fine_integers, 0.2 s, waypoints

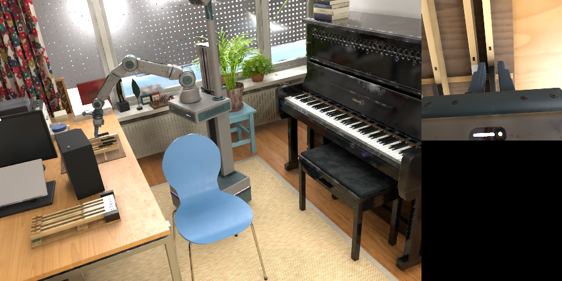R 663 -315 54, 30 -9 -95, -27 -96 0, 19. Base. Camera 1319 2066 1039, -50 -75 -44, -79 60 -12
66350,-31476,5357,30303,-4231,4851,1922,0,0,0

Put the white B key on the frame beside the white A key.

66380,-31466,5352,30282,-4236,4872,2423,6,1,-2
